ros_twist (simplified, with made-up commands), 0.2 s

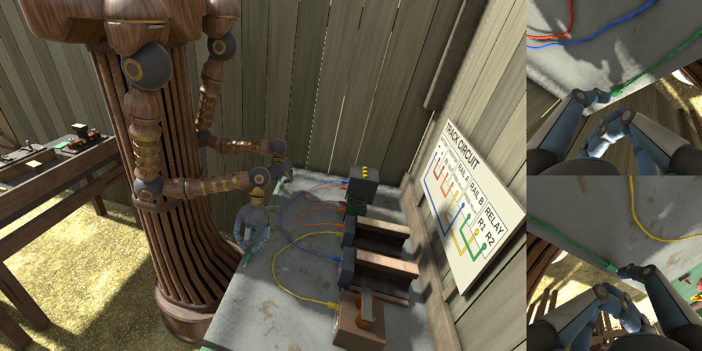R 366 -209 60, 1 -42 -91, 1 -91 42, 0, tips 0 35 115, 22 0 179, 0 -7 139, -22 0 179. L 374 290 60, 1 42 -91, -2 -91 -42, 0, tips 0 -35 114, 22 0 179, 0 7 139, -22 0 179. Base. Camera 594 -861 860, -22 80 -55, 96 29 4

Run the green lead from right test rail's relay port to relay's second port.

right_twist: {linear: {x: -0.002, y: 0.000, z: -0.001}, angular: {x: 0.00, y: 0.00, z: 0.00}}
right_gripper: {position: 0.000}
right_thumb: {thumb_x: 0.000, thumb_y: 0.000, thumb_z: -0.006}
right_index: {index_x: 0.000, index_y: 0.000, index_z: 0.000}
right_middle: {middle_x: -0.004, middle_y: 0.002, middle_z: 0.006}
right_ring: {ring_x: 0.000, ring_y: 0.000, ring_z: 0.000}
left_twist: {linear: {x: -0.002, y: -0.001, z: -0.002}, angular: {x: 0.01, y: 0.00, z: 0.01}}
left_gripper: {position: 0.000}
left_thumb: {thumb_x: 0.000, thumb_y: 0.000, thumb_z: 0.000}
left_index: {index_x: 0.000, index_y: 0.000, index_z: 0.000}
left_middle: {middle_x: 0.000, middle_y: 0.000, middle_z: 0.000}
left_ring: {ring_x: 0.000, ring_y: 0.000, ring_z: 0.000}
cmd_vel: {linear: {x: 0.000, y: 0.000}, angular: {z: 0.00}}
